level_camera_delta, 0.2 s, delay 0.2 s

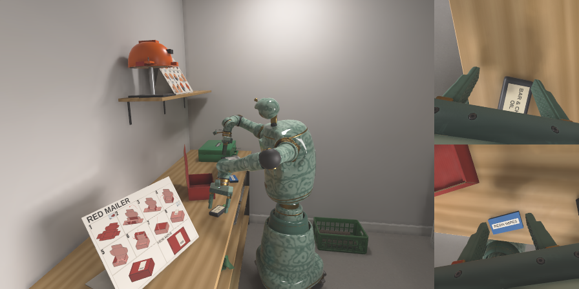R 36 483 1782, -17 98 -14, -7 13 99, 60. L -12 617 1214, -19 94 -29, -85 -1 53, 84. Base. Camera 668, -1 23 97, 100 3 0

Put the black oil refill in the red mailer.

R500501501500500500500 L502521560501499500494 B500500500
